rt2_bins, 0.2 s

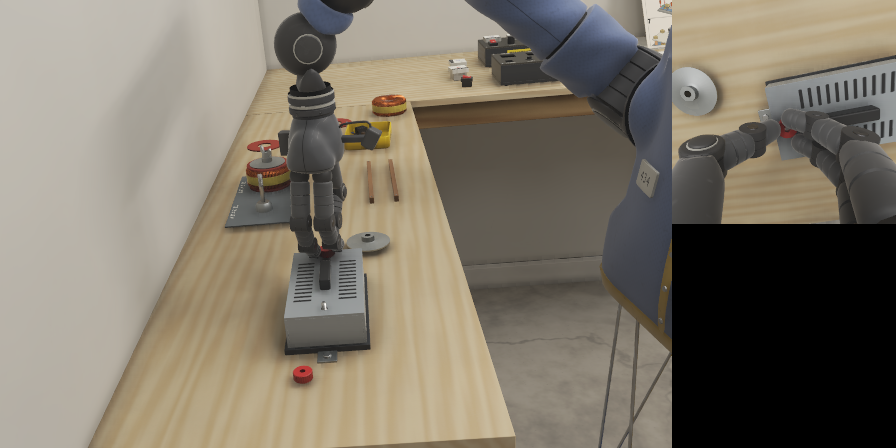R 656 5 75, -1 1 -100, 41 91 0, 6, tips 0 -15 175, 15 7 174, -15 19 178. Camera 746 914 494, -10 -91 -40, -98 15 -9

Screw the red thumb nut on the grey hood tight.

0 128 128 128 128 128 128 226 128 124 128 128 134 129 128 130 128
